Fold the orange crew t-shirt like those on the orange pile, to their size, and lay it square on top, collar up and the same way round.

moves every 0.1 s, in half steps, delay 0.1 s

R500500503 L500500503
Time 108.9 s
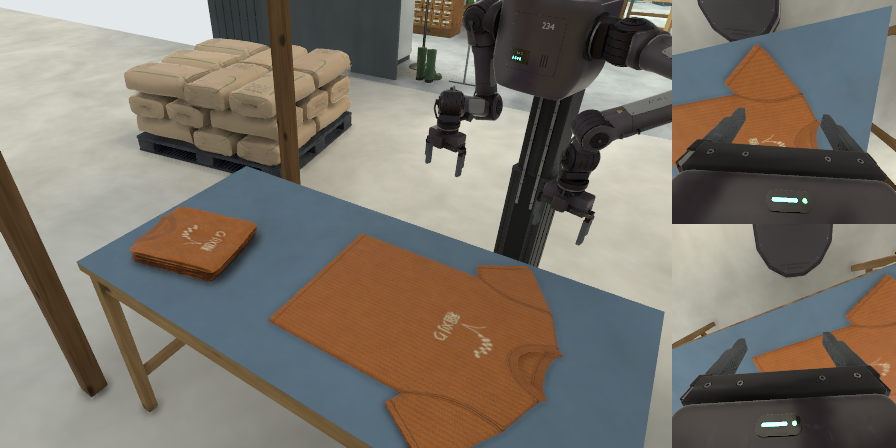C535 R579679586500600500564500423110e628653654 L638682502500600500564500424110e706585501

B502500502
B509500505
B518499511
B526499516
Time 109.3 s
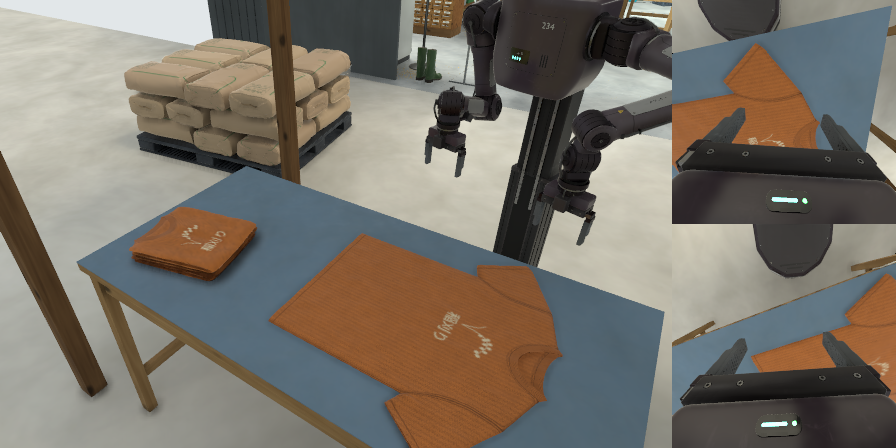C535 R578679584500600500565500424110e626653653 L638682501500600500565500424110e706585500

B533499521
B539499524
B544499527
L501500502 B547499529
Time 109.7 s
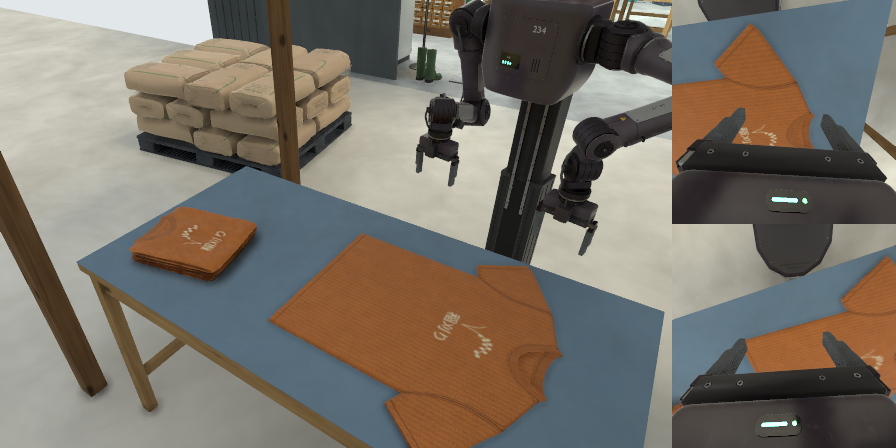C535 R568679568500600500570500429110e614653642 L634682489500600500570500429110e702585494

B548499530
B548499531
B547499530
B545499528
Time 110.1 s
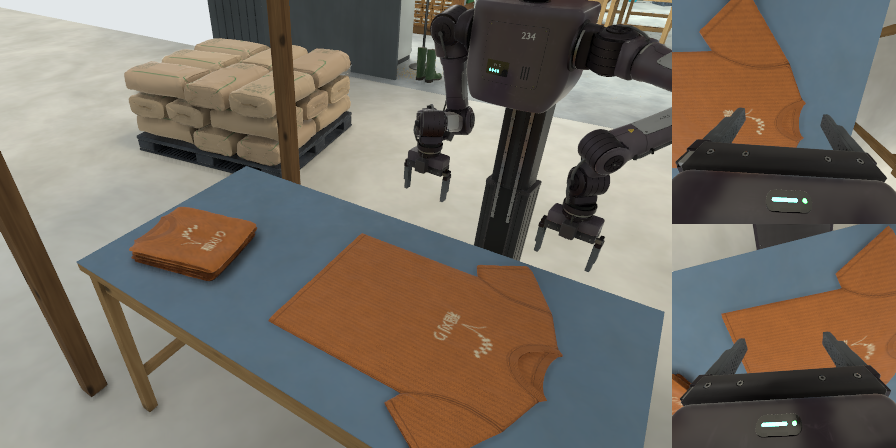C535 R558679545500600500577500436110e596653623 L631682473500600500577500436110e698585485

B540499525
B534499522
B527499517
B520499512
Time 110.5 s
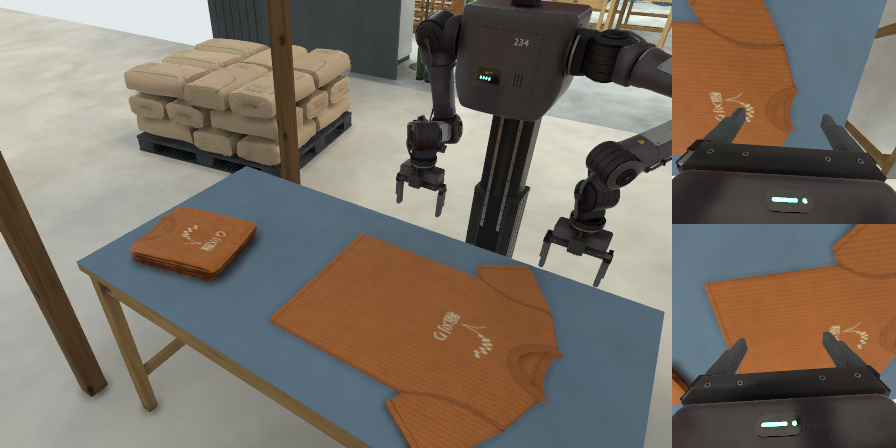C535 R551679527500600501581500442110e583653607 L629682460500600500581500442110e696585476

B512499507
hold
hold
hold
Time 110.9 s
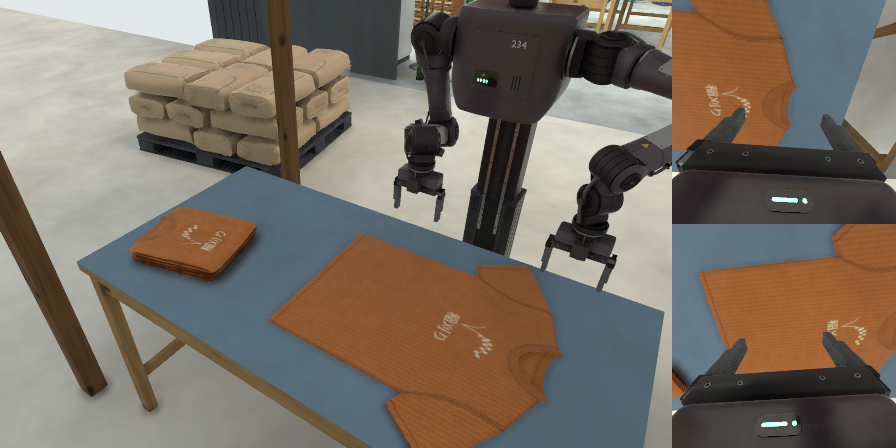C535 R549679522500600501582500443110e579653601 L629682457500600500582500443110e695585474

hold
hold
hold
hold
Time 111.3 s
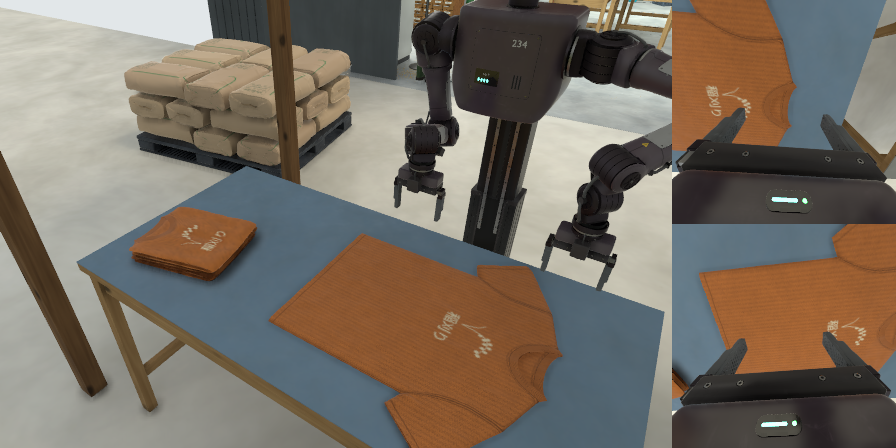C535 R549679522500600501582500443110e579653601 L629682457500600500582500443110e695585474

R502500504
hold
hold
R499500503500500500460 L499500503500500500460
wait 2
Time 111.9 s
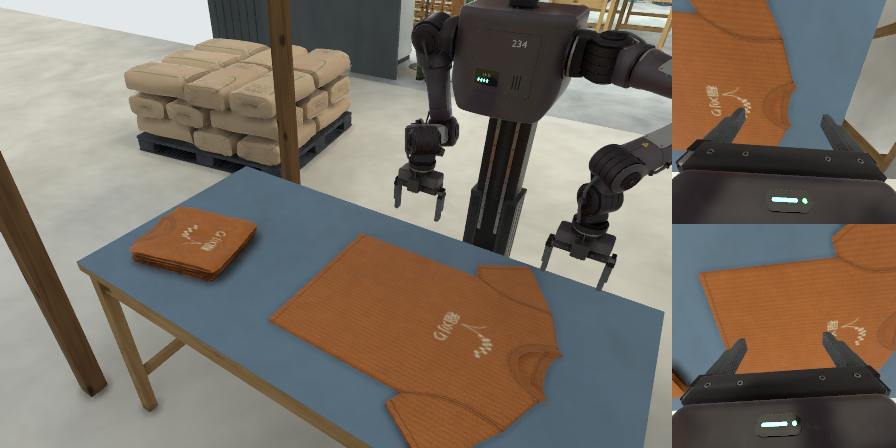C535 R549679522500600501582500443110e579653601 L629682457500600500582500443110e695585474

hold
hold
hold
hold
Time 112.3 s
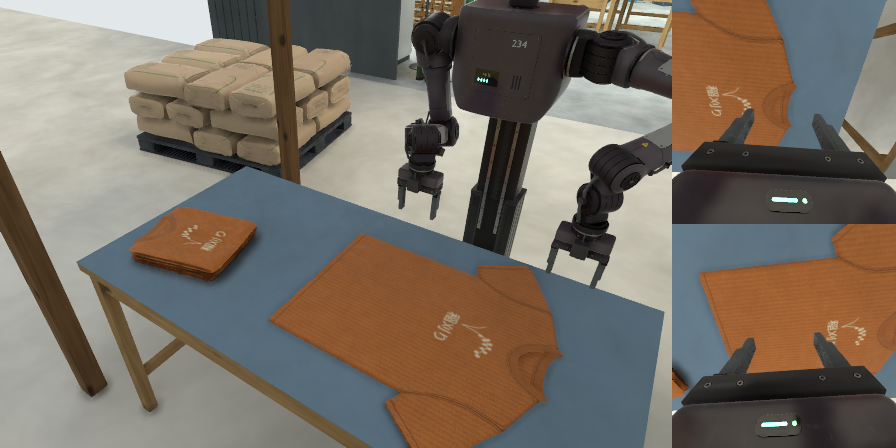C535 R549679522500600501582500443077e579653601 L629682457500600500582500443077e695585474

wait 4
R498500501
R490496498497500504500
R471486492495500512500
R452478484492498520500
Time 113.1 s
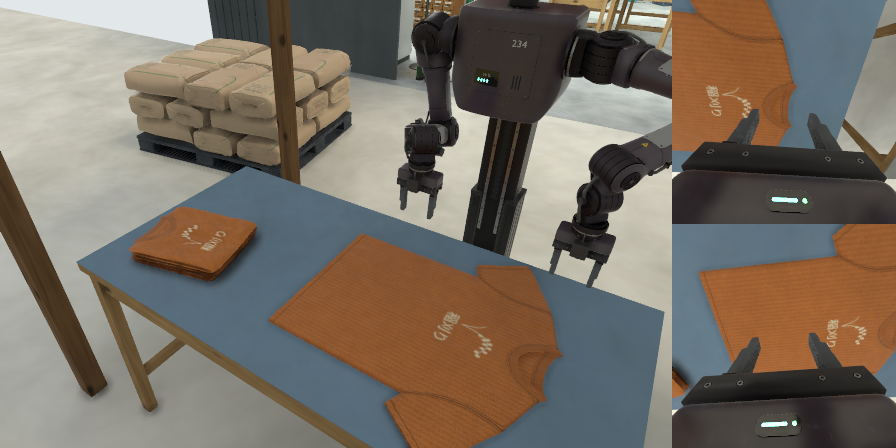C535 R549678522499600500582501443070e578653601 L629682457500600500582500443070e695585474

R437496473491492518500
R423528463491484513500e439504495
R401548454489478514500e423502498
R372550455491474518500e413498497
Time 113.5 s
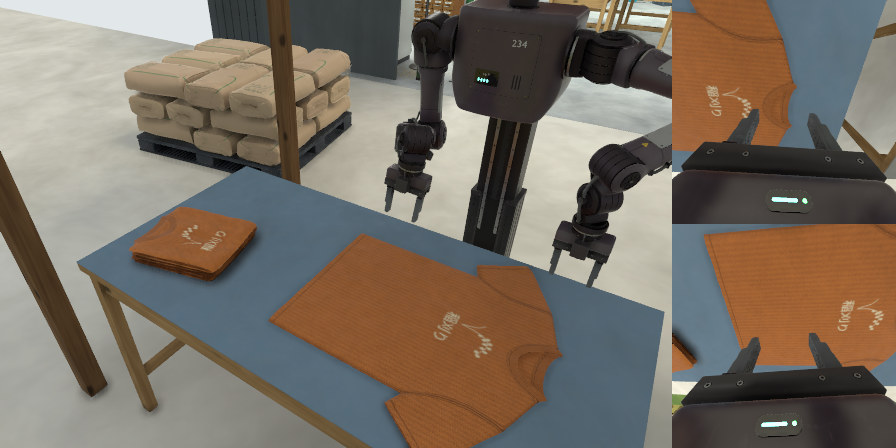C535 R535679516487599493585508448070e566654599 L629682457500600500582500443070e695585474

R359542466501464520500e419492481
R362530480515454517500e430486464
R366520487521450512500e435482452 L501500502
R367514493522448509500
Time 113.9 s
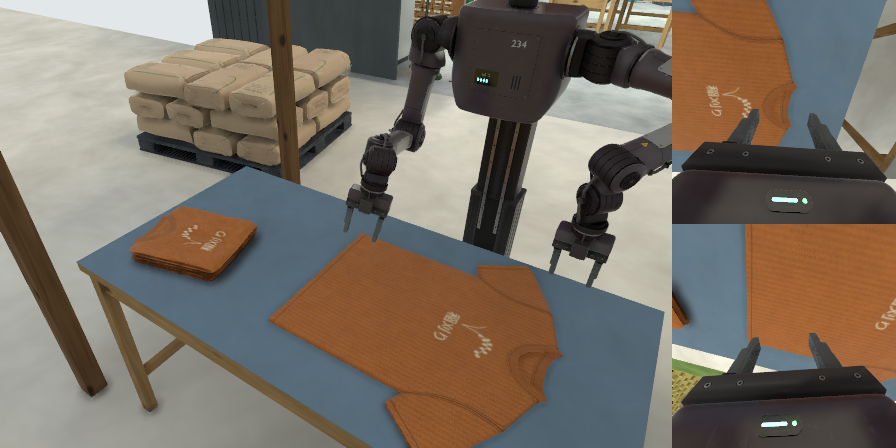C535 R506688507477597491594520473070e549653595 L629682457500600500582500443070e695585474

R371508498522446504500
R379502500520446499500
R391496501516448496500e444462455
R405492503513450494500e449460461
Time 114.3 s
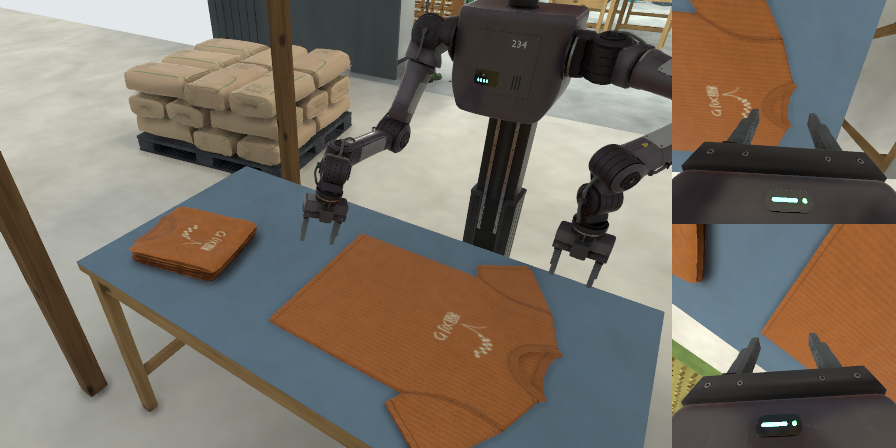C535 R477690506477597497596523516070e535646583 L629682457500600500582500443070e695585474

R437490500512448489500e458460456
R474490493512444483500
R496492488509446482500
R507490487507450483500
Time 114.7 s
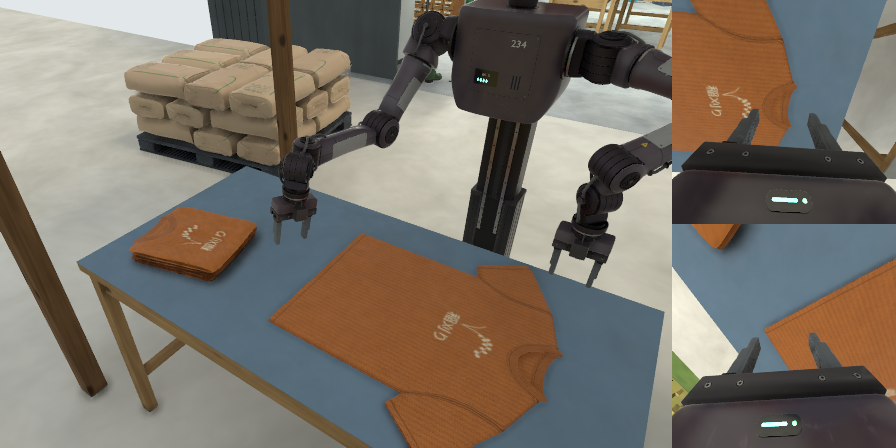C535 R463688505487599499583511555070e526638573 L629682457500600500582500443070e695585474

R510490488504458487500
R508492489501468488500
R508494494501480493500
R505496497500490496500
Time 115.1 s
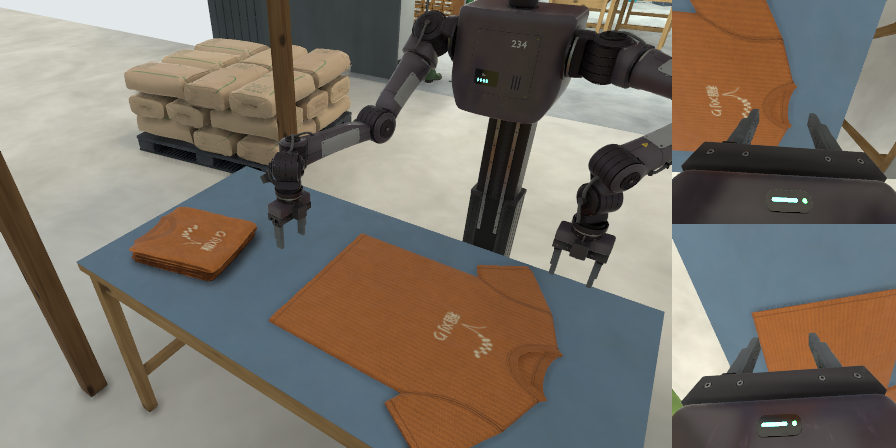C535 R464686502498600500561501579070e522631566 L629682457500600500582500443070e695585474

hold
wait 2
R502500504
hold
L499500498500504500500
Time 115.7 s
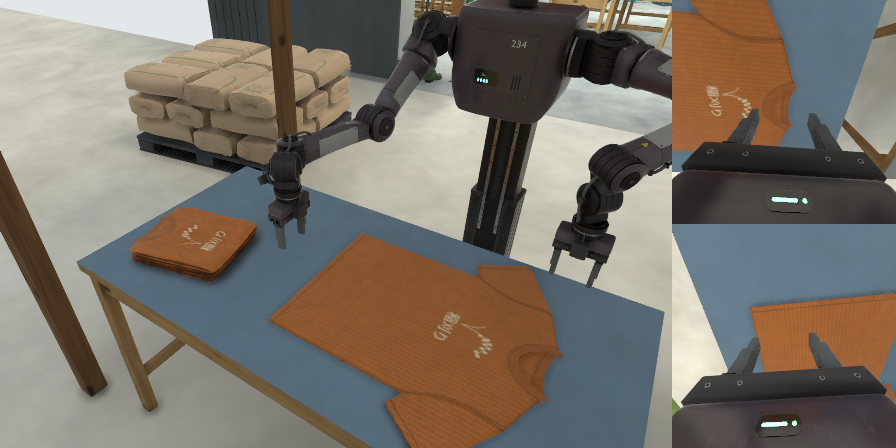C535 R465686501501600500557499582070e522630565 L629682457500600500582500443070e695585474

L494500492500510500500
L487502484500516500500
L485502479500522500500
L482502473498526501500
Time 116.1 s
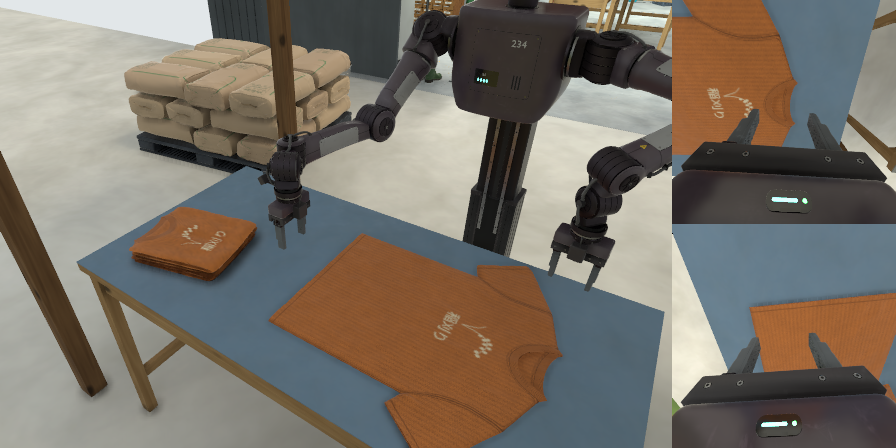C535 R465686501500600500557500582070e522630565 L627682454500600501577500436070e693585473

L478502471498530501500
L478502469500534500500
L478502469500534500500
L478502469500532500500
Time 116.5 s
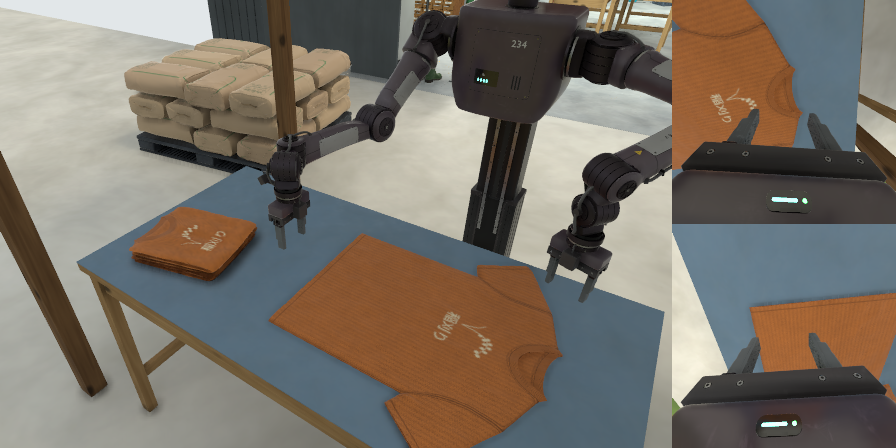C535 R465686501500600500557500582070e522630565 L622683447500600500559500419070e687585470

L478502469500532500500
L478504469498534501500
L477504467498534501500e462496488
L478502466500532500500e461490488
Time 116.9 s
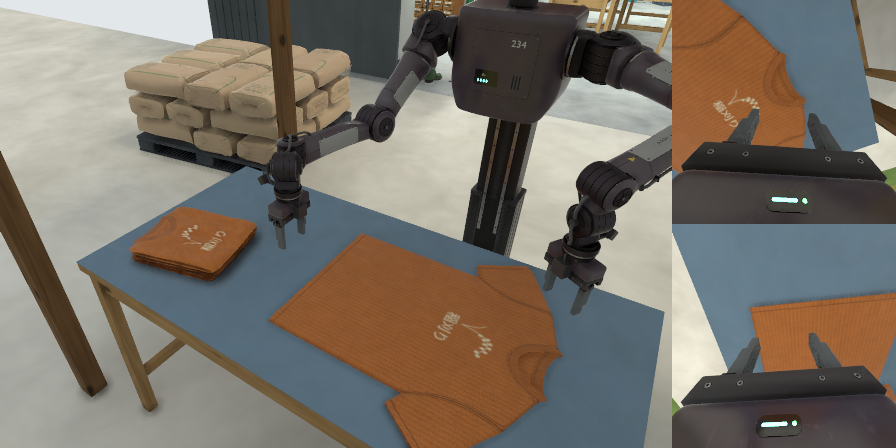C535 R465686501500600500557500582070e522630565 L617683439500600500536500407070e680586467

L477500467500532500500
L478502469497532499500
L478502469498532501500
L478502469500534500500
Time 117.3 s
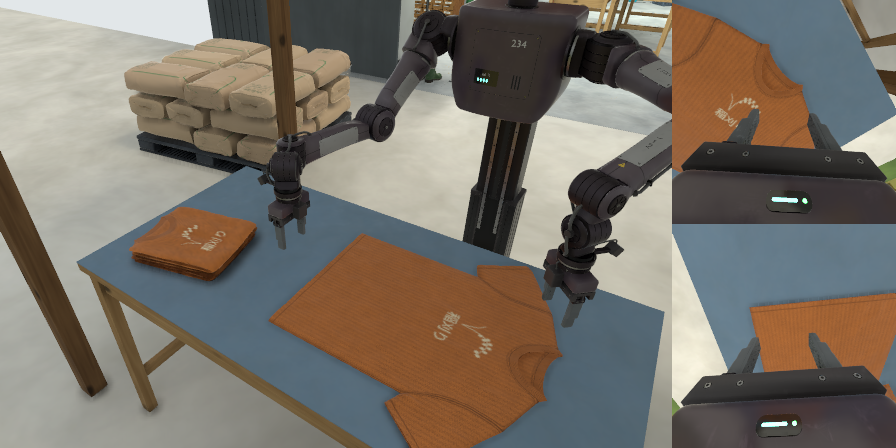C535 R465686501500600500557500582070e522630565 L611684432500600500512500401070e671584465

L478502469500534500500
L477502467498532501500
L477502467498532501500
L478504469500532500500
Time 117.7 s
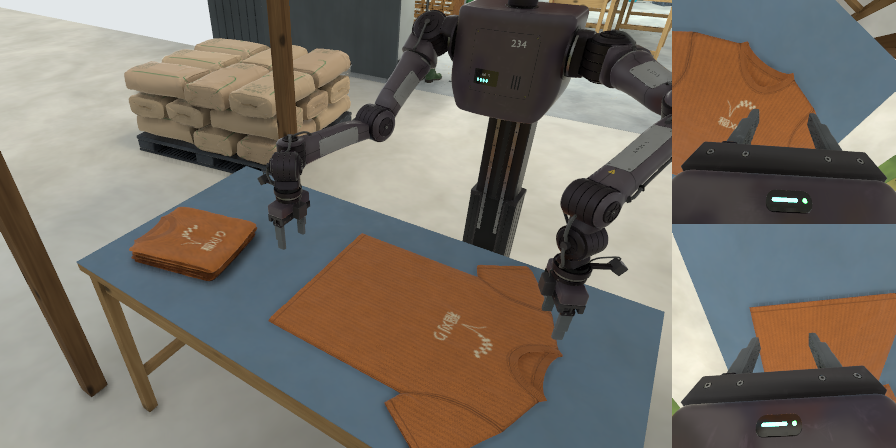C535 R465686501500600500557500582070e522630565 L606684424500600500486500401070e662584463

L478504469500532500500
L479504468498534501500
L479502468498534501500
L481502471499530498500
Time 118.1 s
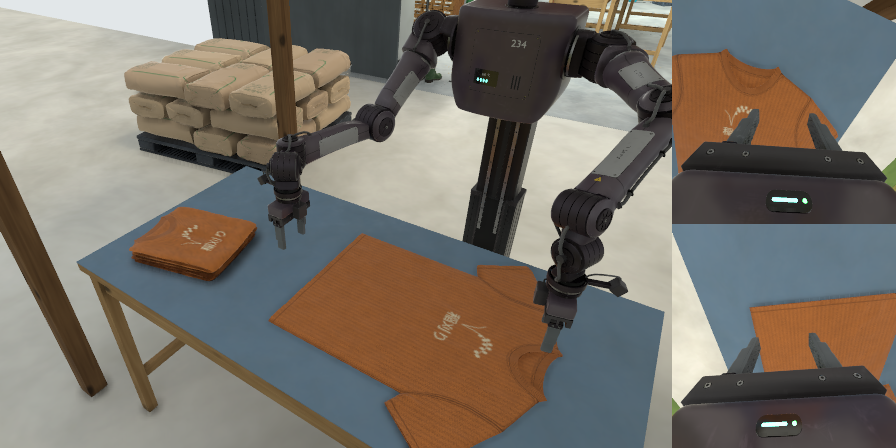C535 R465686501500600500557500582070e522630565 L601685416500600500461500408070e651585463

L481502476499526498500
L487502482498520501500
L492500488498514501500
L497498495
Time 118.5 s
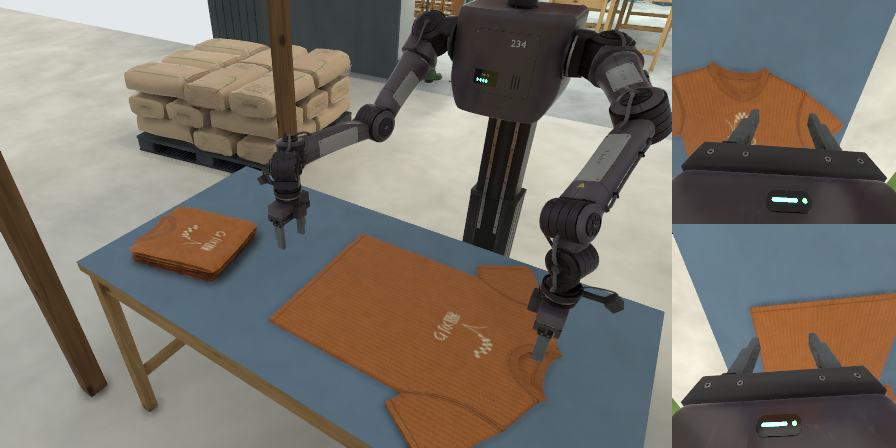C535 R465686501501600500557500582070e522630565 L597686411500600500445500417070e641587465

L500498500500502500500
hold
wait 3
L502500504
L503500505
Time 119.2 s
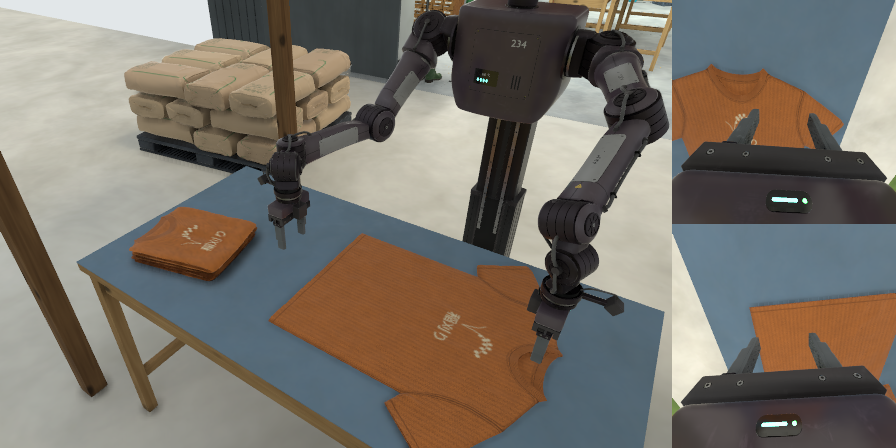C535 R465686501501600500557500582070e522630565 L597686410500600500443500418070e638587465

hold
hold
hold
R501504502e503508501 L504504503
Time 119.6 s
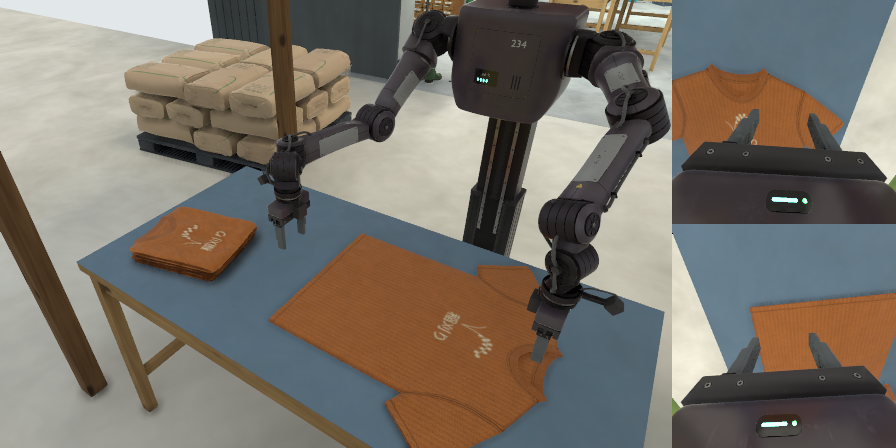C535 R465686501500600500557500582070e522630565 L597686410500600500443500418070e639587465

R501514502e503520501 L504514503e498512501
R504528503e500528500 L502526504e498526501
R501538502e496534500 L501538502e496538502
R501548502e496540502 L501548502e492548502
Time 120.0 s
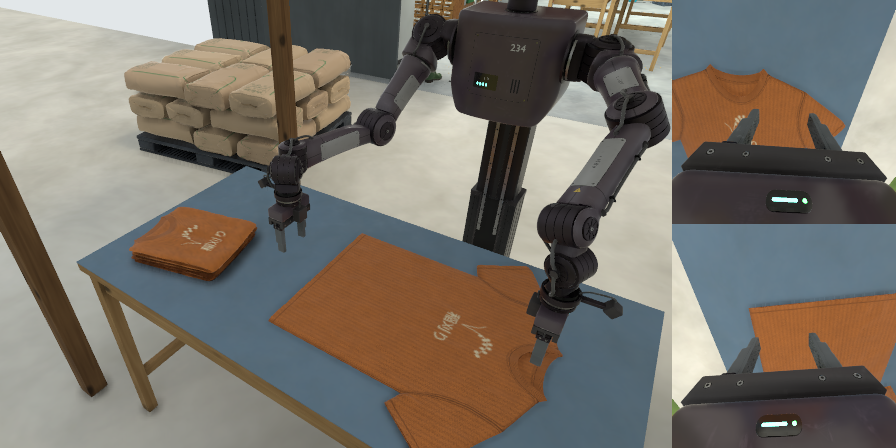C535 R465689501500600500557500582070e523634565 L597689410500600500443500418070e639590465

R501552502e495540503 L499552503e490552503
R501546502e496540502 L502546504e495548503
R501542502e498538501 L502544504e496546502
R504538503e497538499 L502538504e496542502
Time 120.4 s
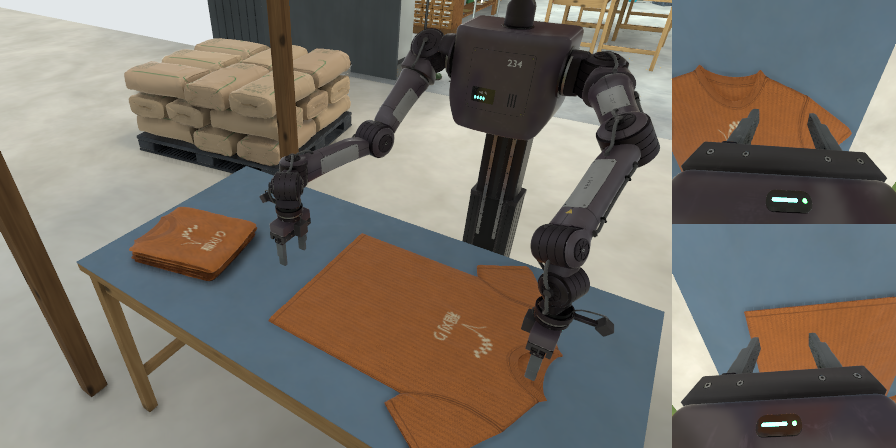C535 R464700501500600500557500582070e522644566 L597700410500600500443500418070e639600465

R502540504e496538500 L502540504e496544502
R501540502e497538499 L501542502e496544502
R501540502e498540501 L501540502e496544502
R501540502e498540501 L501540502e496544502
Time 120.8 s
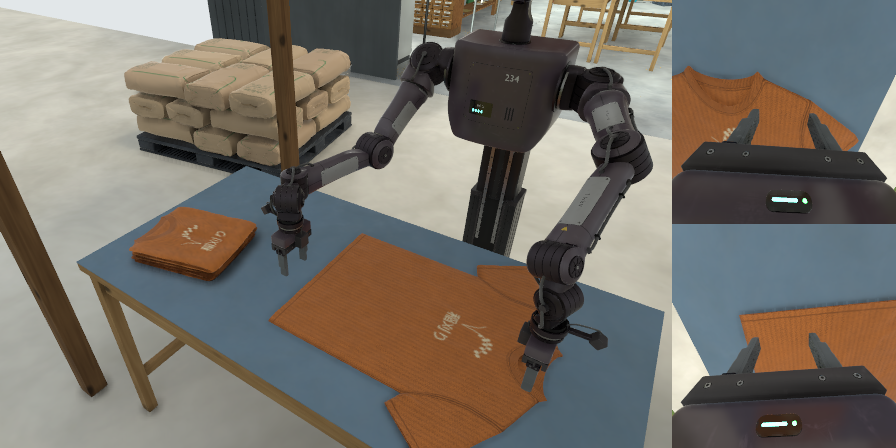C535 R465710501500600500557500582070e522653566 L597710410500600500443500418070e639610465

R501542502e498540501 L504540503e496544502
R501540502e497538499 L502538504e496542502
R503540501e497538499 L502542504e496544502
R501538502e497538499 L501540502e496542502
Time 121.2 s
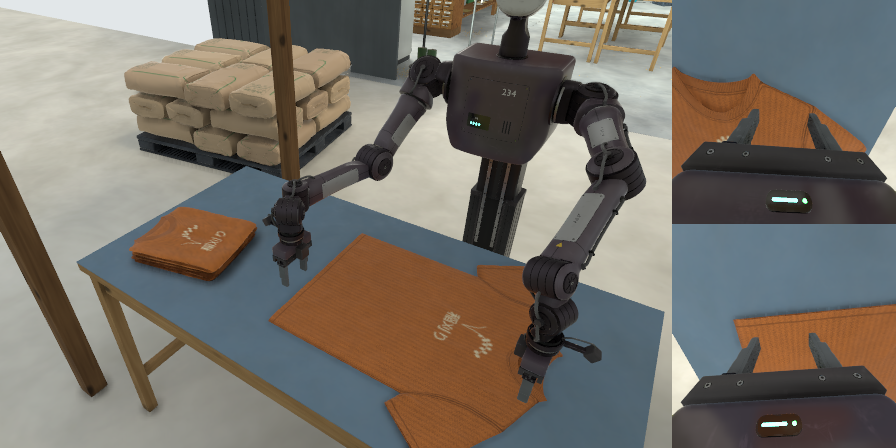C535 R465719501501600500557500582070e522662566 L597719410500600500443500418070e639619465

R502530504e499540498 L501530502e500536500
R501516502e501528497 L501516502e500524500
R503506501e499508498
hold
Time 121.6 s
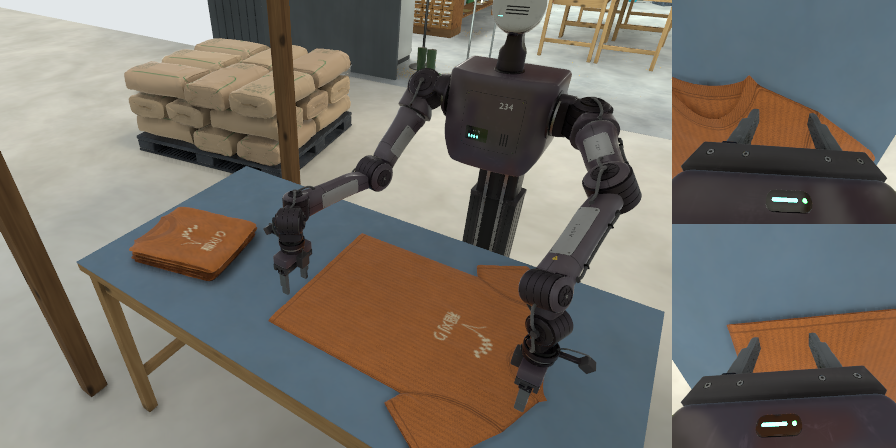C535 R464726501500600500557500582070e523671565 L597725410500600500443500418070e639626465

hold
hold
hold
R502504504 L500506504
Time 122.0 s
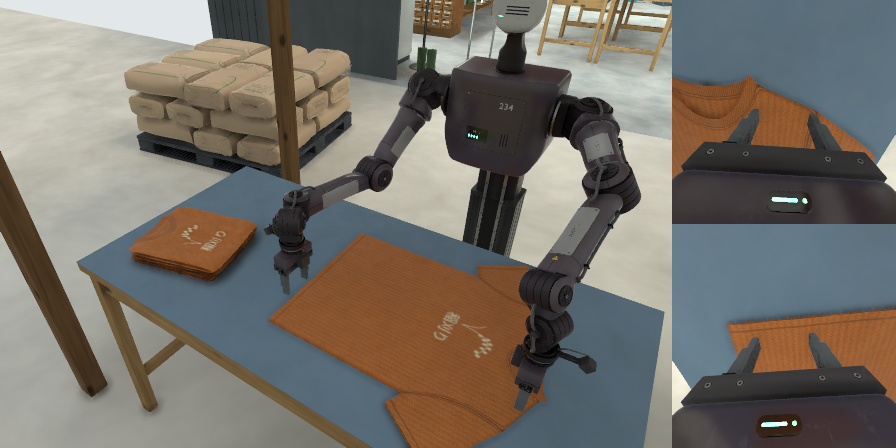C535 R465726501500600500557500582070e523671565 L597725410500600500443500418070e639626465

R504508504 L501510506
R507514505 L500514509
R507518505 L500518509
R507522505 L501522511
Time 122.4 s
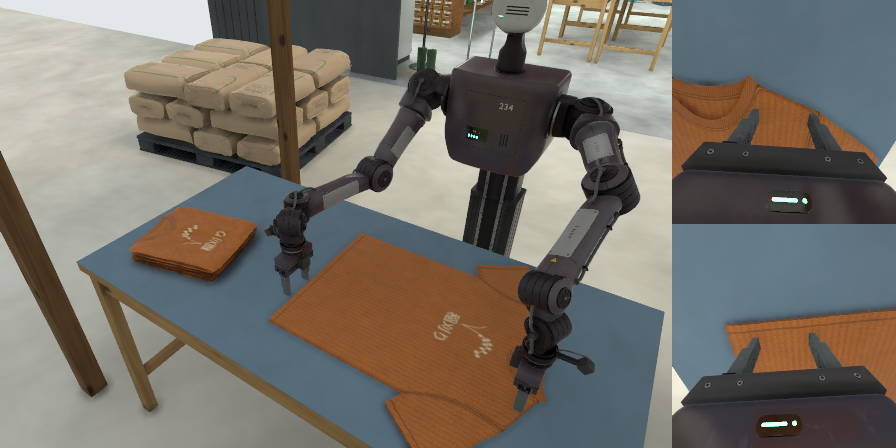C535 R465727502500600500557500582070e523671566 L597727411500600500443500418070e639627465

R505524506499500503500 L501524511
R505526506 L499526507
R504526504 L498526505
R502526504 L500528504
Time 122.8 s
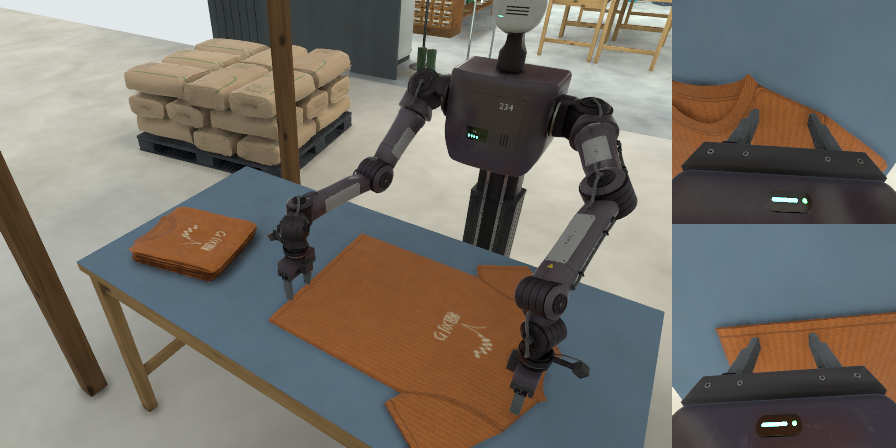C535 R466733503499600500557500582070e524673568 L596733412500600500443500418070e638630466

R501526502 L502526504
R501524502 L502524504
R501520502 L501522502
R501516502 L501516502
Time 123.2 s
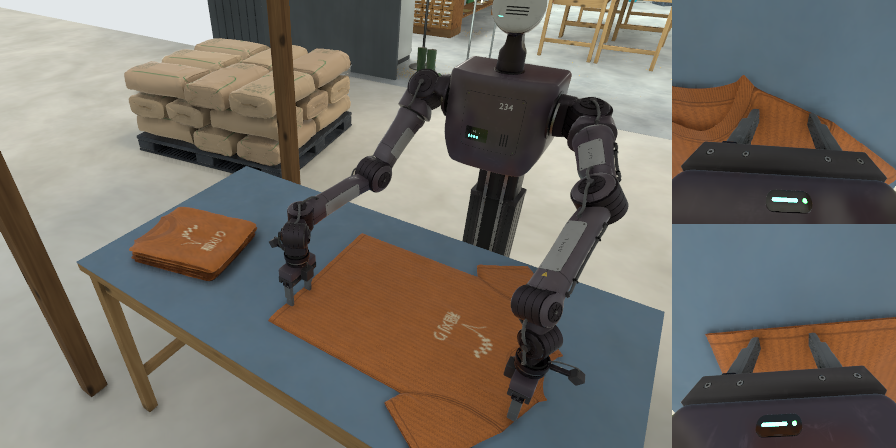C535 R466739503499600500557500582070e523673569 L596738413500600500443500418070e636635467

R501510502 L501510502
R503508501 L502508504
hold
hold
